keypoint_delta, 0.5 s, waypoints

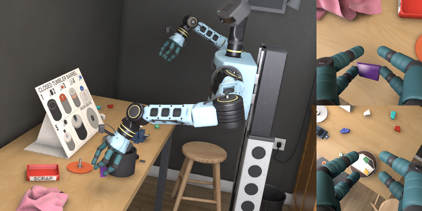R 81 387 2142, -50 85 -19, -36 0 93, 29, tips 19 -23 131, 19 22 131, -19 23 131, -19 -23 131. L -122 630 1293, -50 85 -18, -33 0 94, 18, tips 19 19 130, 19 -15 129, -19 -24 131, -19 24 131. Base. Camera 719, 3 29 96, 99 -12 0

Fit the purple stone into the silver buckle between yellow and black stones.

R500500500501500496498500505i500501500m500500500r500500500 L565376667534500417573500449t500501500i500500499m500507498r500492498
